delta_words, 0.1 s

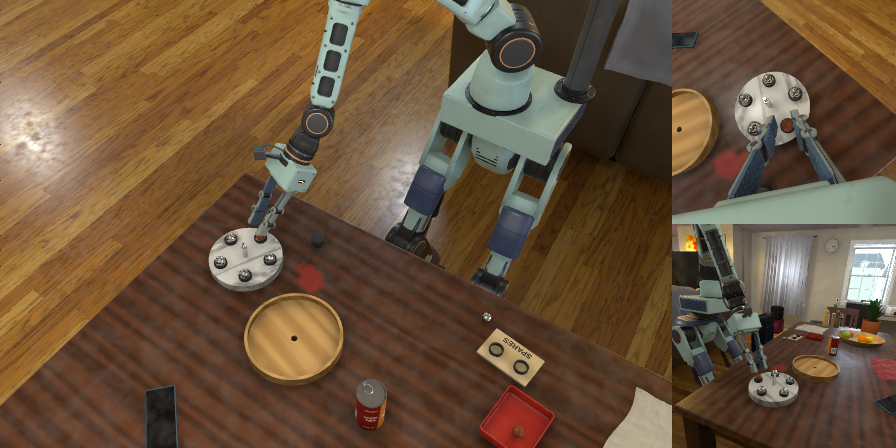R -176 1069 917, -48 83 -29, -52 0 86, 27. Camera 1147, 0 76 65, 100 1 0

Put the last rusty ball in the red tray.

R right 0
